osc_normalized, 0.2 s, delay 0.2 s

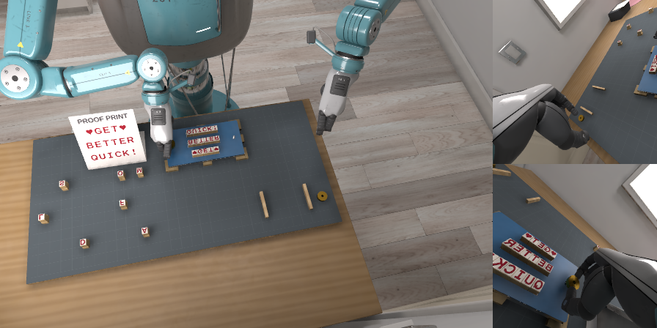R 397 -93 42, 0 -1 -100, 98 -18 0, 10, tips 18 29 106, 18 64 108, 6 44 63. L 480 270 184, 0 0 -100, -91 41 0, 22, tips 15 -21 124, 15 -73 125, 6 -43 74. Base. Camera 868 -30 876, -41 14 -90, 22 97 5

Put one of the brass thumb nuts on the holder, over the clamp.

[-0.001, 0.007, -0.009, 0.000, 0.000, 0.000, 1.00, 0.000, 0.000, 0.000, 0.000, 0.000, 0.000, 0.000, 0.000, 0.000, 0.000, 0.000, 0.000, 0.000, 0.000, 0.000, 0.55, 0.000, 0.000, 0.000, 0.000, 0.000, 0.000, 0.000, 0.000, 0.000, 0.000, 0.000, 0.000]
